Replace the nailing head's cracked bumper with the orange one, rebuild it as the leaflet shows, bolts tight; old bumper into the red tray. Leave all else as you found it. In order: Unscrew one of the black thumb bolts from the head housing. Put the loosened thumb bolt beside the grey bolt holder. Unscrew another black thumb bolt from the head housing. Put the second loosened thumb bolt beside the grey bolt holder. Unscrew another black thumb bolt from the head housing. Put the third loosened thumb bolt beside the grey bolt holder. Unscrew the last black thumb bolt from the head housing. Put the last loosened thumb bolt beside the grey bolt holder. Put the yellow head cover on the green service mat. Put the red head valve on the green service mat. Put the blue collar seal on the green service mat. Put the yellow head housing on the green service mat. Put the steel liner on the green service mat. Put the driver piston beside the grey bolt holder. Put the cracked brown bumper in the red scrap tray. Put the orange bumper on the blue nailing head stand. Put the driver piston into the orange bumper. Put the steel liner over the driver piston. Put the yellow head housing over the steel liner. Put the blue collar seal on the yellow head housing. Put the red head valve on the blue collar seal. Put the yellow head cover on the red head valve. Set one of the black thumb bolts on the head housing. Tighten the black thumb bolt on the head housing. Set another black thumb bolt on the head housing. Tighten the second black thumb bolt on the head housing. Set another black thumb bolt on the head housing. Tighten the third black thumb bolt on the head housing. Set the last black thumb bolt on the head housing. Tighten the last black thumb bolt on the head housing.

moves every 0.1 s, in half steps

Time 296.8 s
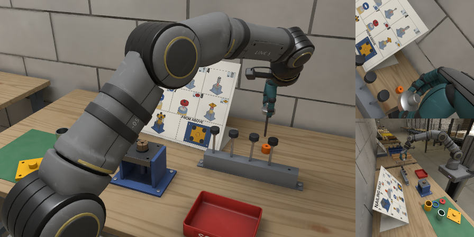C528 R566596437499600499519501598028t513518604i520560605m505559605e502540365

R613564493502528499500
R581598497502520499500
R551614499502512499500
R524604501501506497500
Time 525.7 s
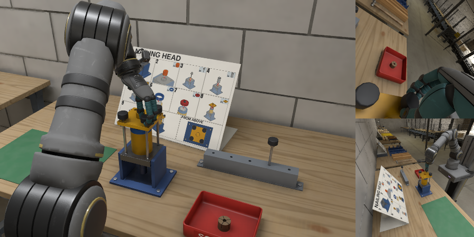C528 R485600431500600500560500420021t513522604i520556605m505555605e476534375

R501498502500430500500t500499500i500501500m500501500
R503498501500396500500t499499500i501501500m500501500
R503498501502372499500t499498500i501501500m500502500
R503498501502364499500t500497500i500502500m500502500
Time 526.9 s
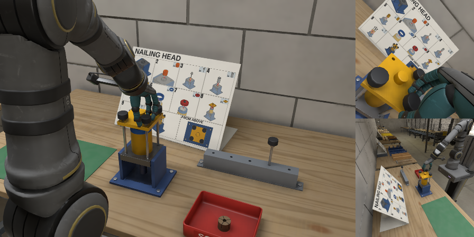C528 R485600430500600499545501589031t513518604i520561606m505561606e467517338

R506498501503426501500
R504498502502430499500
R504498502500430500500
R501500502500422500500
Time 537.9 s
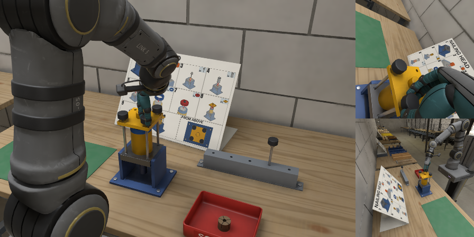C528 R485600431500600499480501598020t512522604i520555606m505555605e471517340

R499500498499578498500
R499500498501572497500
R498500501501568497500
R498500501500566500500
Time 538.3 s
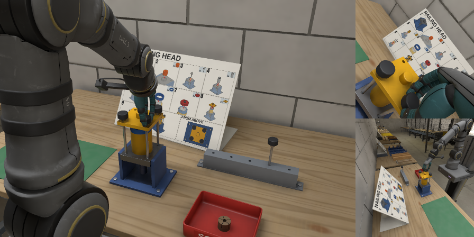C528 R485600431500600500524500597020t512522604i520555606m505555605e467517337

R498500501500570500500
R498500501499584498500
R500498500498598497500
R501498502498614497500
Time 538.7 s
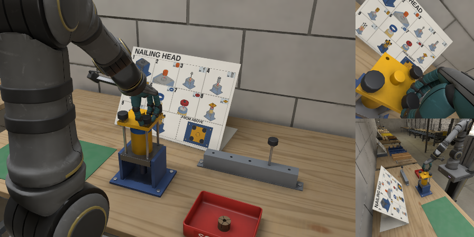C528 R485600431498600500566501575020t511523604i520556606m505556605e468517340

R501498502501628497500
R499498503501638497500
R499498503498642497500
R499498503498644497500
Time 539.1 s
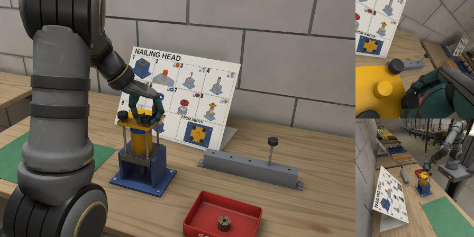C528 R485600431499600501600501505020t512523604i520556606m505555605e472521355

R501498502496646498500t505515496i498488497
R501498502497634499500
R501500502497616499500
R501498502497582499500
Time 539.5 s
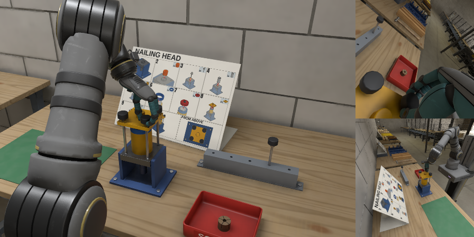C528 R485600431500600501573501431021t513522604i520555606m505555605e475532372

R501498502499546498500
hold
R501498502500504500500
hold
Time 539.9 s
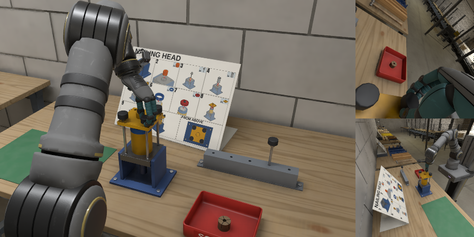C528 R485600431500600501557500418021t513522604i520555606m505555605e475534375

hold
R501498502498486501500t501508498i499494498m500497499
R501498502498468501500t499500500i500499500m500499500
R501498502500430500500t500499500i500501500m500501500
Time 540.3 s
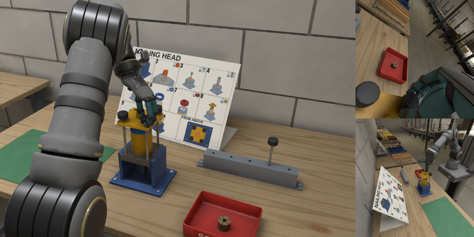C528 R485600431500600500562500422022t513522604i520556606m505555605e475534374

R501500502500396500500t500498500i500501500m500502500
R501498502500372500500t500498500i500502500m500502500
R503498501500364500500t500497500i500502500m500503500
R501498502500362500500t500497500i499505499m500504500
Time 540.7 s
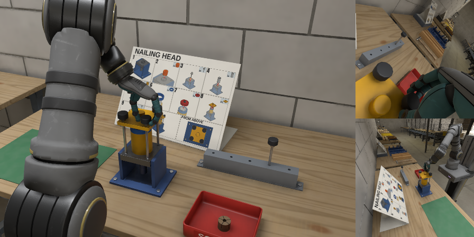C528 R485600431499600500598501478027t513519604i521559606m505559606e473525362

R502498499502362499500t500498500i499504499m501504500
R500500500502362499500i500502499m501502500
R501500497500366500500
R500500500500384500500i500499500m500499500
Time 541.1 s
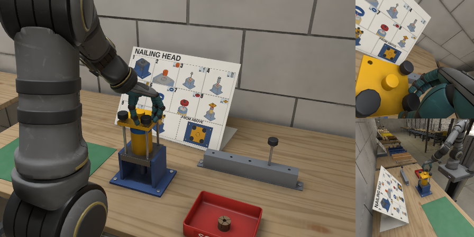C528 R485600431500600499582501557032t513517604i520562605m506562605e469518344

R503498501501402502500
R503498501501418502500
R504498502501424502500
R504498502503428501500
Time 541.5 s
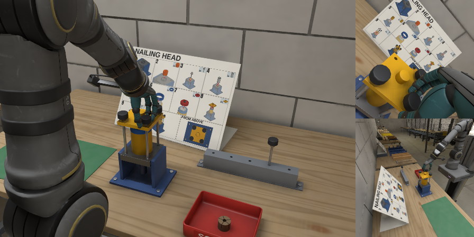C528 R485600430500600499541501591031t513517604i520561605m505561606e467517337

R504498502502430499500
R504498502502432499500
R501500502500426500500
R501498502501412502500
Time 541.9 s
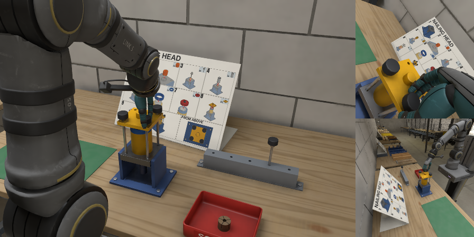C528 R485600430501600499501501600031t513517604i520561605m505561605e469517338

R499498503501396502500
R502496503501380502500
R499498503501370502500
R501500502501364502500m500501500e571536583
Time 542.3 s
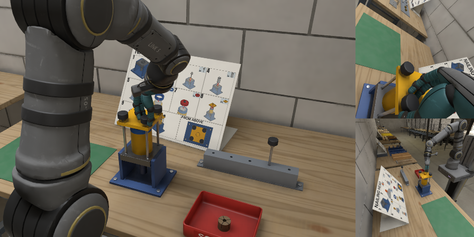C528 R485600431501600500439501579031t513517604i520561605m505560605e476519347

R503502501501362502500
R504502500500362500500
R503502498498362501500
R502500499498362501500
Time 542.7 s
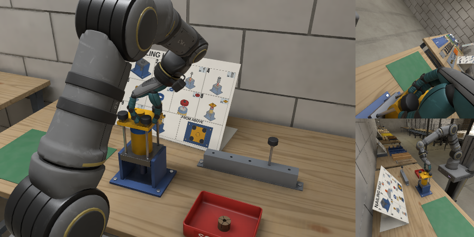C528 R485600431500600501400500509031t513517604i520561605m505561605e487528362

R502500499498364501500
R502500499499378498500
R500500500499400498500
R500500500499436498500
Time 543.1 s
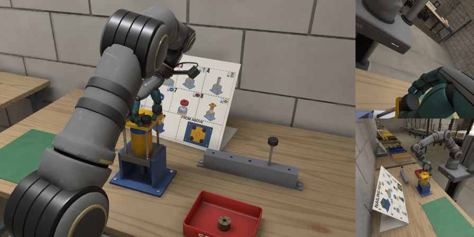C528 R485600431500600500421500439031t513517604i520561605m505561605e489538374

hold
hold
R502500499500498500500
hold
hold
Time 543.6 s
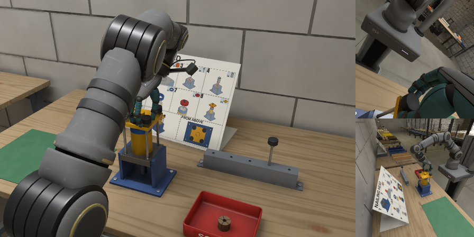C528 R485600431500600500430500428031t513517604i520561605m505561605e488540376

Rt500502500i500498500m500497500
R500498500500504500500t500505500i500495500m500495500
R500498500500508500500i500495500m500495500
R502498499500516500500t500504500i500495500m500495500
R502500499500538500500t500499500i500499500m500495500
